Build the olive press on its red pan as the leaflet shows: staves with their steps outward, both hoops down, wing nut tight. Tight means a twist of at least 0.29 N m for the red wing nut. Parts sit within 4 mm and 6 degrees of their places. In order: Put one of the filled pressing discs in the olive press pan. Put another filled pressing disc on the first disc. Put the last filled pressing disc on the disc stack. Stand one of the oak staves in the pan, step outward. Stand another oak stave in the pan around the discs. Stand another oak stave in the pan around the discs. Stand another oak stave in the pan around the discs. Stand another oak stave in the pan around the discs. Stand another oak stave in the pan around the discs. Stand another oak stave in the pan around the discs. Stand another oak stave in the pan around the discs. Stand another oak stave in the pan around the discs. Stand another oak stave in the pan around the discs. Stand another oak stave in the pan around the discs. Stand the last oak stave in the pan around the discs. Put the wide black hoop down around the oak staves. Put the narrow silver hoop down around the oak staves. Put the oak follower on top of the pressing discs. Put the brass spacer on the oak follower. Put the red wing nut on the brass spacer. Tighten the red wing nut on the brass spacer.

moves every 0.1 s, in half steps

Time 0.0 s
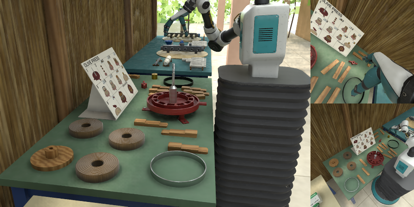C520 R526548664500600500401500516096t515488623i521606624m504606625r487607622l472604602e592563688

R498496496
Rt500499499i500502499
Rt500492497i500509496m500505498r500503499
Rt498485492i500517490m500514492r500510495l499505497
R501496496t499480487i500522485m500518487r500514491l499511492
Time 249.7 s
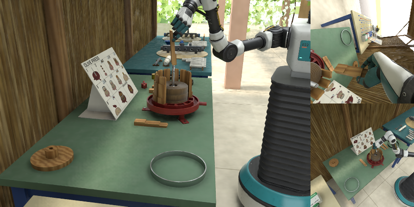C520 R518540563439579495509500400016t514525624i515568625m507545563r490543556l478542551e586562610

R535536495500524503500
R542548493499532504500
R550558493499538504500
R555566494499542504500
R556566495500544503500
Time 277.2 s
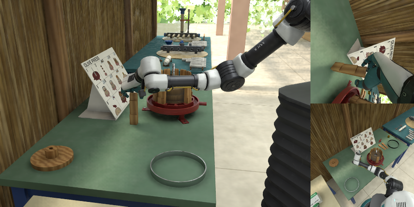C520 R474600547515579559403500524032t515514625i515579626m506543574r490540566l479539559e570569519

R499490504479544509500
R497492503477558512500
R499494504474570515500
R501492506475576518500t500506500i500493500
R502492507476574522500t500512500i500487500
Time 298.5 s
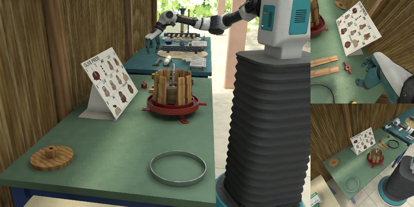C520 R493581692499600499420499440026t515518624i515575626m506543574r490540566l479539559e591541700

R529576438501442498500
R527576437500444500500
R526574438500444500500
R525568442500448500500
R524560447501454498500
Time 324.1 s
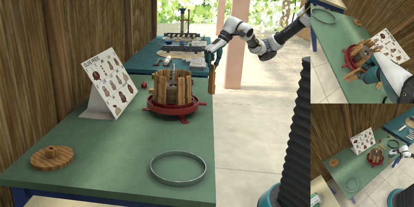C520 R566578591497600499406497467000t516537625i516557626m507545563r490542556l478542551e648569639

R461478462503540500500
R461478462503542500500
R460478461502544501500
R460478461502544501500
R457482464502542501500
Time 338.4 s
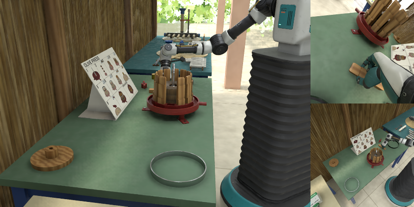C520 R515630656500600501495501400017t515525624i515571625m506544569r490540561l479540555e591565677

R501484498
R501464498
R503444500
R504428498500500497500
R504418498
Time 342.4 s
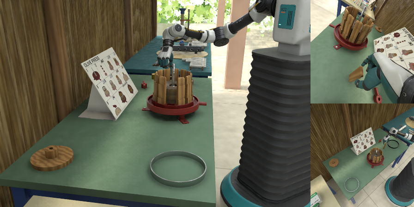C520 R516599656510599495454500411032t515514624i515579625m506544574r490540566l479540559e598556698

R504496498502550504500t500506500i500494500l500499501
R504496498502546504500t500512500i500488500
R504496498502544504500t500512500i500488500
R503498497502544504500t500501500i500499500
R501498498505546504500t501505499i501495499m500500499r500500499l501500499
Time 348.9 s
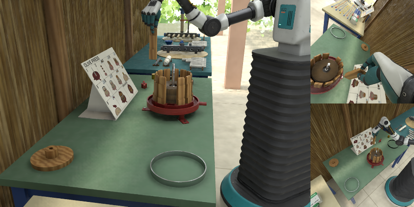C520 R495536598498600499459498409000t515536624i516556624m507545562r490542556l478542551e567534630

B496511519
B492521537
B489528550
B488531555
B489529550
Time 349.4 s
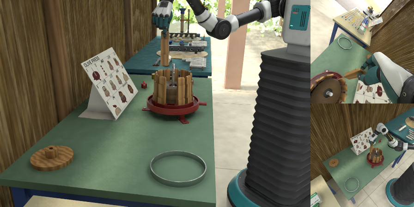C520 R510536560497600499475498403000t515536624i516556624m507545562r490542556l478542551e575534608

B492522538
R495500512 B496510519
hold
hold
hold
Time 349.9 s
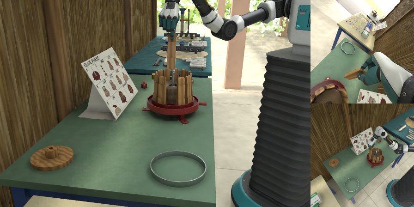C520 R514537552498600499479498402000t515536624i516556624m507545562r490542556l478542551e579534598

hold
hold
hold
hold
hold
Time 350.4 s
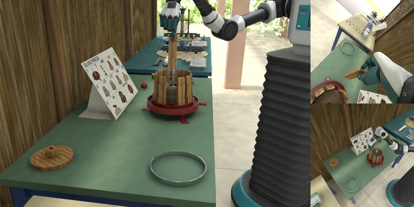C520 R516536550498600499479498402000t515536624i516556624m507545562r490542556l478542551e579534597

hold
hold
hold
hold
hold
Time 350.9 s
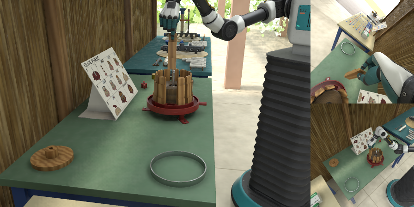C520 R515536551498600499479498402000t515536624i516556624m507545562r490542556l478542551e579534598

hold
hold
R502514501
R502536501
R500566500
R500588500
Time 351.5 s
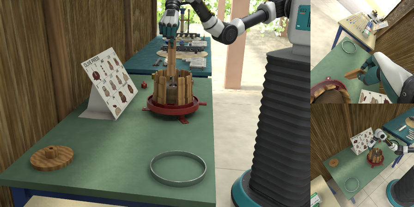C520 R515546551498600499479498402000t515536624i516556624m507545562r490542556l478542551e580539599

R497606500501500498500
R497614503
R501608511500502500500
R505594522
R507570535
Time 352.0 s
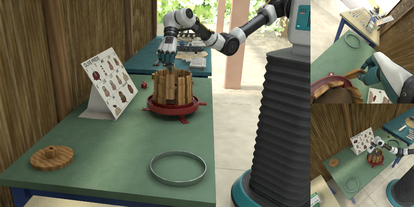C520 R514573554499600499478499402000t515536624i516556624m507545562r490542556l478542551e585553605

R509548542
R510528537
R508514528
R506504515
R504500508
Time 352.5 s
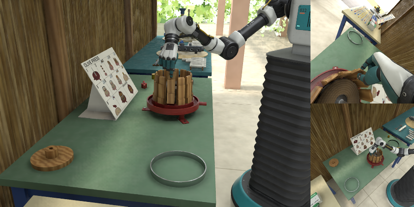C520 R515579561498600499478499402000t515536624i516556624m507545562r490542556l478542551e587559614

hold
R503496503
hold
hold
hold
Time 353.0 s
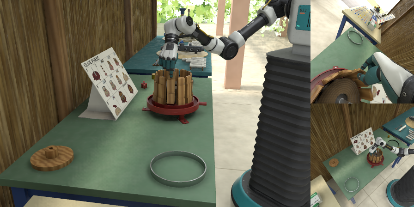C520 R515580562498600499478499402000t515536624i516556624m507545562r490542556l478542551e587560614

hold
hold
R504494498
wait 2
R504496501
hold
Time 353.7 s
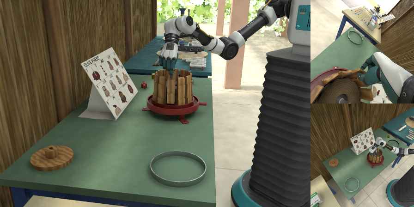C520 R516579562498600499478499402000t515536624i516556624m507545562r490542556l478542551e587560614

hold
hold
hold
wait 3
R503498500
R502502501501500498500
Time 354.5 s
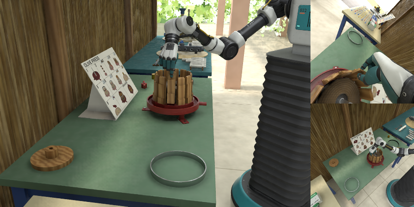C520 R516580562498600499478499402000t515536624i516556624m507545562r490542556l478542551e588560615

R500506503
R500506503
R503506503
R504506501
R503506500
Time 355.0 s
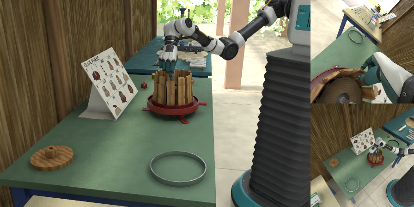C520 R515582562499600500478499402000t515536624i516556624m507545562r490542556l478542551e588560615

R503508500
R504508498
R504508498
R503506500
R503506500
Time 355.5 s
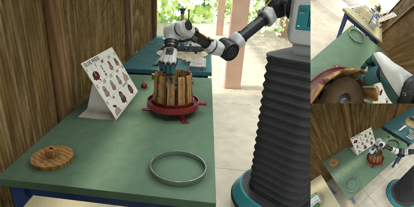C520 R515585562499600500478499402000t515536624i516556624m507545562r490542556l478542551e588561615

R503506500
R503508500
R503506500
hold
hold
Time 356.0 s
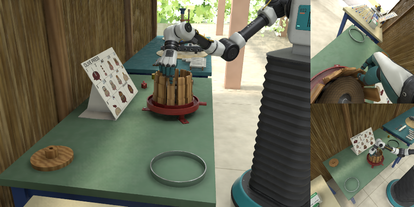C520 R515587562499600500478499402000t515536624i516556624m507545562r490542556l478542551e589561615

Rt500508498i501493498r500501500
Rt500503499i500497499
Rt500499500i500501500r500499500
Rt500497500i500503500r500499500
Rt500496500i499504500
hold
Ri499503500m500499503r500499502l500499502
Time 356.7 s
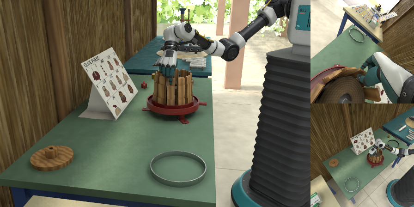C520 R515587562499600500478499402006t515531624i516560625m507545562r490542556l478542551e589561615

Rt500499500i499503500m500499504r500499504l501498503
Rt500499500m499499508l501498506
R503482500i500502501r500499506
R503466500m500500503l500500503
R503440500m500500502r500500504l500500502
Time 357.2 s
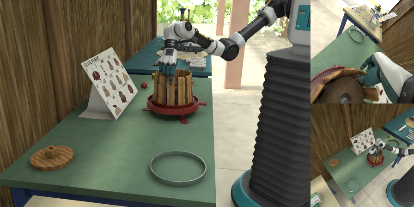C520 R515585562499600500478499402008t515530624i515564626m506543570r490540563l479539557e588561615

R503424500t500499501m500500502r500500502l500500502
R503420500r500500502
R503426500m500500502
R503444500m500500502
R503462500
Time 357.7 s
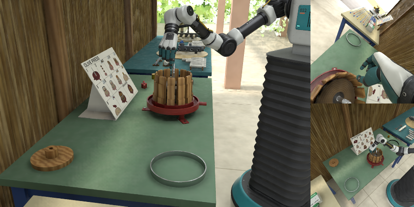C520 R515568562499600500478499402009t515529625i515564626m506543573r490540566l478539559e584555613

R503480500
hold
hold
hold
Rt500497501i499506501m500500504
Rt500485502i500518502m499504521r500497509l501499504
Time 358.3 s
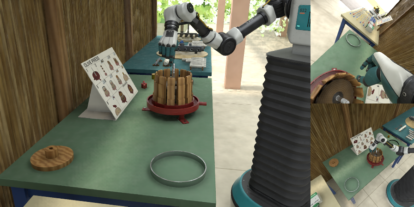C520 R515566562499600500478499402013t515527625i515568626m506543577r490540567l478539559e584554613

Rt500471501i502530501m497525543r498510538l501499523
Rt500465498i502531498m496549545r497543554l498520545
Rt500473496i506523496m499557527r497560543l491554541
Rm501534508r499554516l492559520
Rm501518500r500529500l496539499
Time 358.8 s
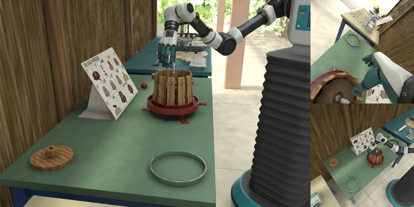C520 R515566562499600500478499402096t515489623i521603625m504600626r487599623l471592608e584554613

Rr500513498l501516494
Ri500503499r500505499l500509495
R502494507502504501500t501511501i500490500m500489499r500490499l500478504
R498490522502512501500t500515501i500489500l500477506
R491484542500522500500t500514501i500488500m500489500r500489499l501492504
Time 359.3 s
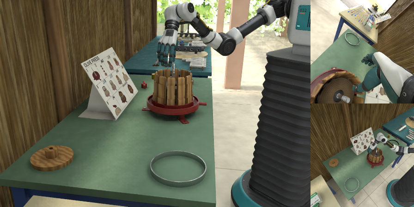C520 R515565565499600500473500404079t515500624i521593625m504595625r487596621l472581609e584554614

R483478561500534500500t500512500i500489500m500488500r500488500l501494500
R477472577500546500500t500513500i500488500m500488500r500487500l500491499
R474470590500552500500t500512500i500489500m500488500r500487500l500492499
R472468596500554500500t500511500i500489500m500488500r500488500l500490500
R472468599500556500500t500510500i500488500m500488500r500488500l500495500
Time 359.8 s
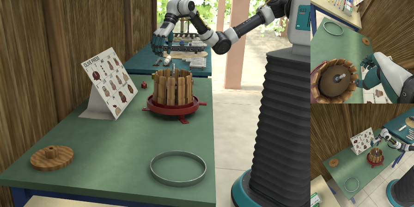C520 R508559587499600500436500423043t515518625i521575626m504576625r487576621l472571609e582555630

R473468598500556500500t500509500i500488500m500488500r500488500l500495500
R472466596502556501500t500510500i500494500m500490500r500493500l500497500
R472468596502556501500t500503500i500495500m500495500r500495500
R472468596500556500500t500504500m500497500r500497500
R476476597500558500500t500503499i500496499
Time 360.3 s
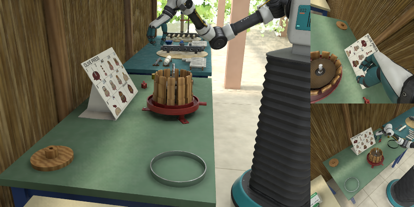C520 R500551612500600500407500463023t515527625i521565626m504565625r487565621l472567609e581551645

R479486600500558500500t501508498i500495499m500497499
R488502599502556501500t500501500i500501500m500499500
R495520600502556501500i500502500
R504540595500554500500
R512556591500552500500m500501500
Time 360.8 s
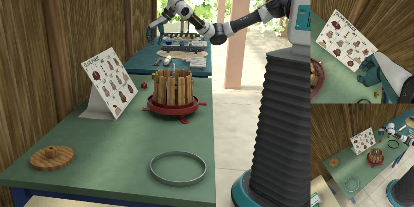C520 R497557637500600500401500512020t515529624i521564625m504564625r487565621l472567609e585548662

R518566588500550500500
R520572585500548500500
R520574582500546500500
R520574582500546500500
R522574583500548500500
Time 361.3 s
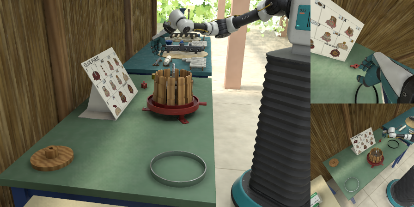C520 R502576658500600500414500551020t515529624i521564625m504565625r487565621l472567609e595543681

R522574583500548500500
R522576583501546498500
R520576582501546498500
R520574582502546501500
R520574582502546501500
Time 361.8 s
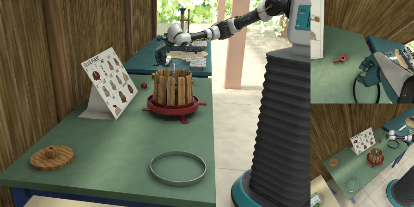C520 R506596680500600500442500581020t515529624i521564625m504565625r487565621l472567609e600546684

R521568575502544501500
R520560564500538500500
R514542548500528500500
R508526530500518500500
R506512515502510501500
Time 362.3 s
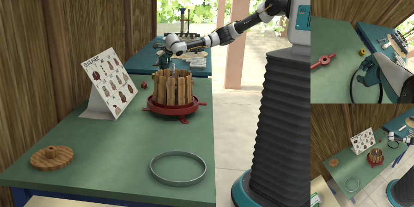C520 R509609693500600499465501594020t515529624i521564625m504565625r487565621l472567609e600553679

hold
hold
hold
R503496500
B500500499
B501500489
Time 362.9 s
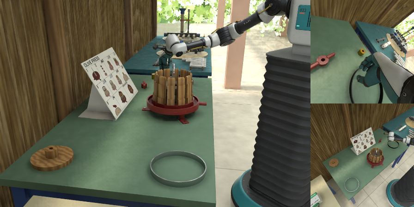C520 R510609694500600500466500594020t515529624i521564625m504565625r487565621l472567609e600554679

B502500472
B503499456
B504499446
B505499445
B504500452
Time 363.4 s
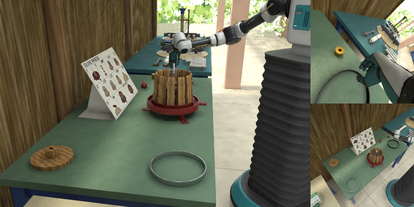C520 R527609722500600500483500598020t515529624i521564625m504565625r487565621l472567609e613554690

B502500467
B501500486
hold
hold
B500500500
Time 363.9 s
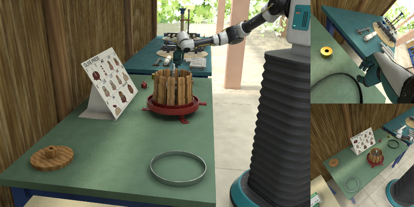C520 R532609728500600500487500599020t515529624i521564625m504565625r487565621l472567609e618554693

hold
hold
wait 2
R503512497
R504530495
R505550494
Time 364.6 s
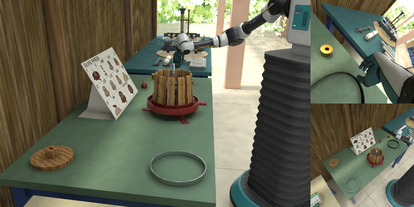C520 R532614728500600500487500599020t515529624i521564625m504565625r487565621l472567609e617556692

R504554495500502500500
R504550495
R501538496
R503532497
R503530497
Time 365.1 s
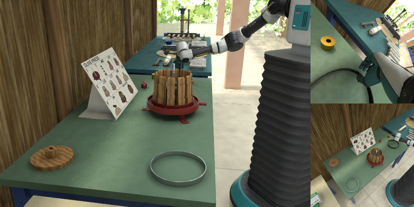C520 R533626727500600500488500599020t515529624i521564625m504565625r487565621l472567609e615562684

R504526498
R501520498
hold
R503500497
hold
Rt500505500i500497500m500495500r500495500l500494500
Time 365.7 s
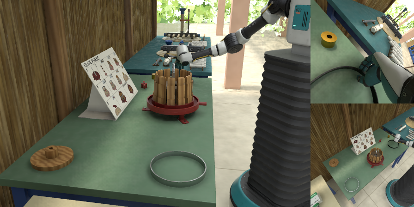C520 R533630727500600500488500599020t515529624i521564625m504565625r487565621l472567609e613564680

hold
Rt500505500i500496500m500495500r500495500l500494500
Rt500505500i500496500m500495500r500495500l500494500
Rt500504500i500496500m500495500r500495500l500494500
Rt500505500i500496500m500495500r500495500l501494500
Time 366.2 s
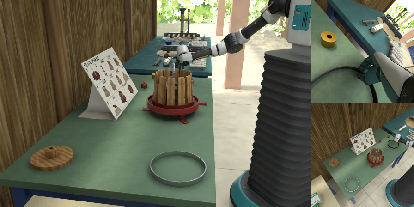C520 R533630727500600500488500599006t515536624i521559625m504557625r487557622l472557610e613564680

Rt500505500i500496500m500495500r500495500
Rt500505500i500496500m500495500r500496500
Rt500504500i500496500
Rt500501499i500495500m500500499
Rt501510496i500496498m500496498r500496500l500497500
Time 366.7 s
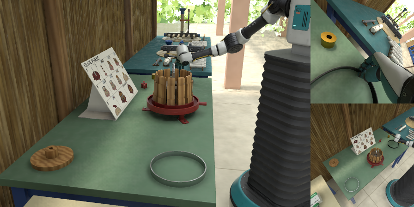C520 R533630727500600500488500599000t515540625i521554626m504553626r487551622l473553610e613564680

Rt503527487i499488494m501492495
Rt505540477i498481490m501487494
Rt506542474i498478489m501486493r502493497
Ri498478488
Rm501486492
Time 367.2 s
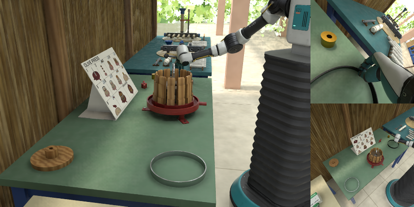C520 R533630727500600500488500599000t516543624i521554625m507552626r488549622l473550610e613564680

hold
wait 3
R503494500
hold
hold
hold
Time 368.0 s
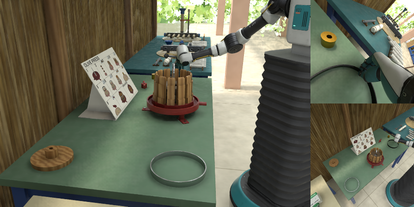C520 R533630727500600500487500599000t516543624i520554625m503552625r488548622l473550610e614564680

R502490501488500498500
R502488504476500498500
R501484506467500496500
R502484504463500495500
R502476504467500496500
